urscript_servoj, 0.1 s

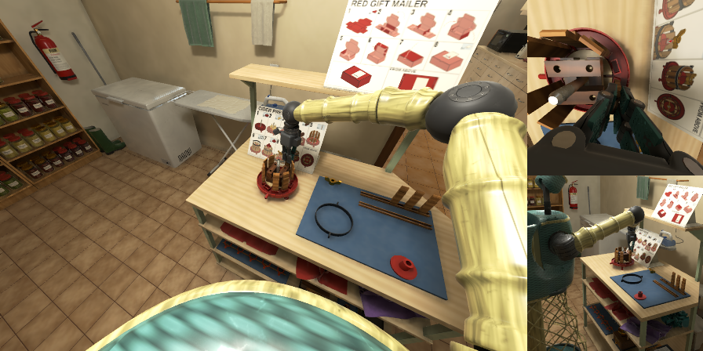R joints 108 3 59 75 117 68 -3, 824 153 158, 1 0 -100, 90 -44 1, 7. Torso joints 710. Base. Camera 128 28 712, 68 25 -69, 34 -94 0
servoj([1.8918, 0.0608, 1.0227, 1.3007, 2.0451, 1.1839, -0.0542])
rq_move(238)
set_torso([0.710])
set_base([0.000, 0.000, 0.0000])

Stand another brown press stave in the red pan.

servoj([1.8898, 0.0602, 1.0209, 1.3040, 2.0421, 1.1795, -0.0505])
rq_move(254)
set_base([0.000, 0.000, 0.0001])
